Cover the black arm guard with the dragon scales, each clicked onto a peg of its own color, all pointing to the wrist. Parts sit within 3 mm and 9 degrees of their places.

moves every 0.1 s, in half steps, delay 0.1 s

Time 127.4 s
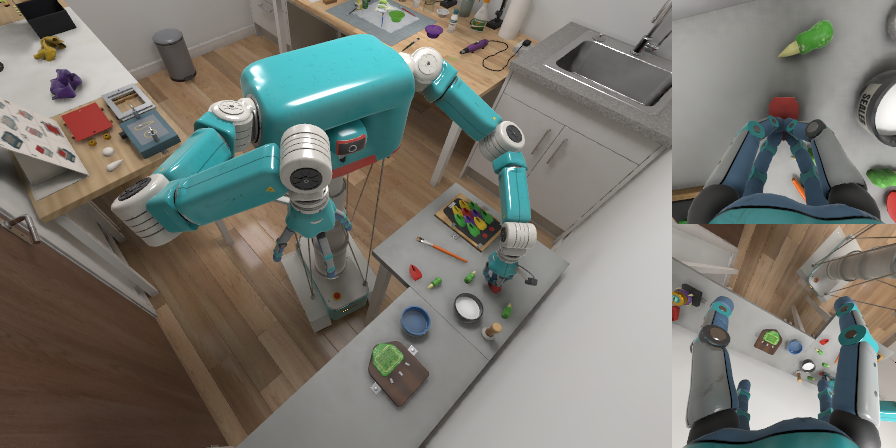C556 R490631330499600501589500545126t500427623i572500623m500572623r428500623e425608334 L624731353509598484472487405002t500506623i506500623m500491623r491500624e623663432

L503460526500498500500
L509458555498494501500
L513464585498490501500m500512493
L515472599500490503500i487500493
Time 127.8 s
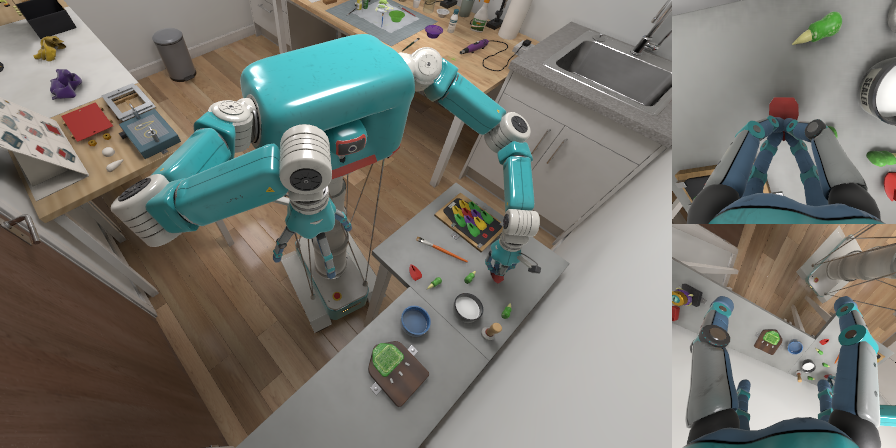C556 R490631330499600501589500545126t500427623i572500623m500572623r428500623e425608334 L626725362509598484475487404002t500506623i506500623m500491624r491500624e628661439

L517476603501490502500r514500492
L517478603501488502500
L517482603500488503500
L517484603500488503500
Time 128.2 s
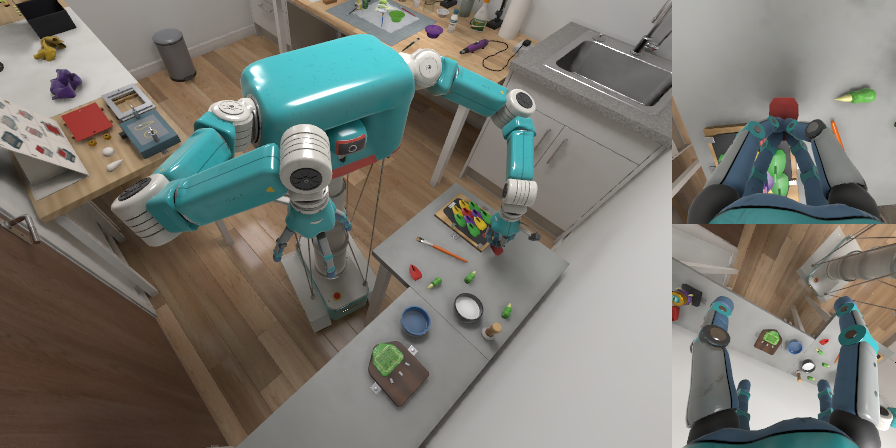C556 R490631330499600501589500545126t500427623i572500623m500572623r428500623e425608334 L630720383509598485483487402002t500506623i506500624m500491623r491500624e637656459

L517488600500490500500
L513500585500492500500
L509510568500492503500
L506520542
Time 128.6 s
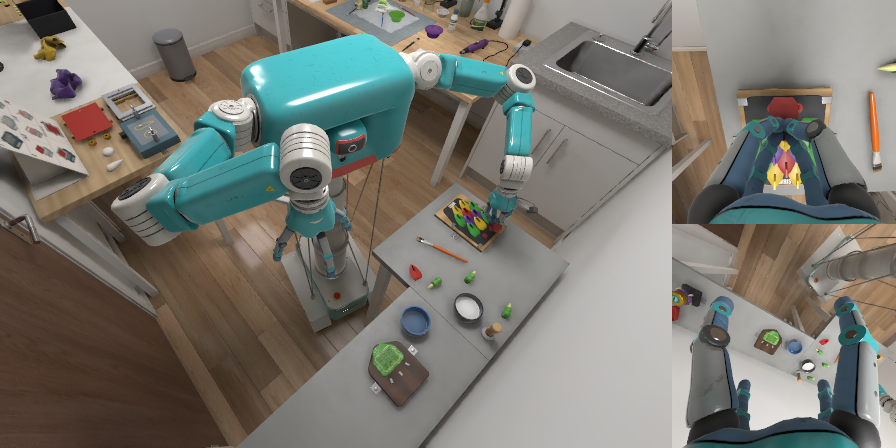C556 R490631330499600501589500545126t500427623i572500623m500572623r428500623e425608334 L633719403510598485490486402002t500506623i506500624m500491623r491500624e639648478

L504524517
L501518504
hold
hold
